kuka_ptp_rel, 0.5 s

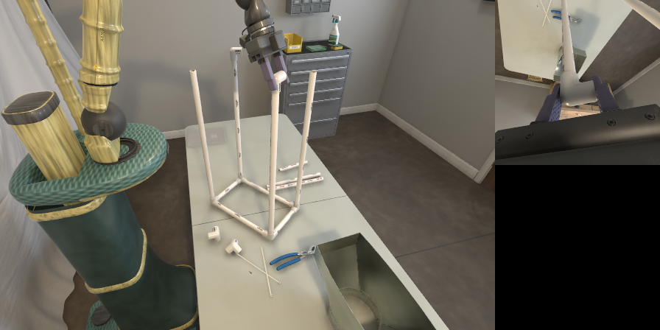R joints -7 13 -10 98 -21 53 59, 549 -87 661, 27 -34 -90, 78 62 0, 46. Torso joints 903. Camera 319 -742 919, 16 77 -61, 97 -22 -3

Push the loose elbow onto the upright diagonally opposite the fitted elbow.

PTP_REL {A1 -0.08, A2 1.62, A3 -0.39, A4 2.93, A5 -0.79, A6 -4.23, A7 1.66}
GRIP(36.2)
